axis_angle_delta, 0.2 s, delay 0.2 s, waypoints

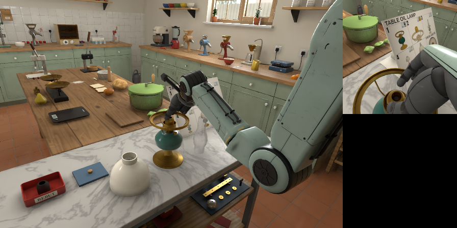R 648 -64 237, 44 25 -86, 49 -87 0, 23, tips 20 27 149, 20 83 150, 8 54 76, -13 51 67. Camera -26 415 614, 74 -53 -41, -56 -82 4

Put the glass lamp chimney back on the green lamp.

position: -2.9 -7.7 3.0; rotation: -0.06 0.06 -1.00 7.3; gripper: 4.9; thumb: 0.0 -1.8 0.0; index: -0.1 2.0 0.0; middle: -0.1 -0.1 1.2; ring: 0.0 -0.3 1.2
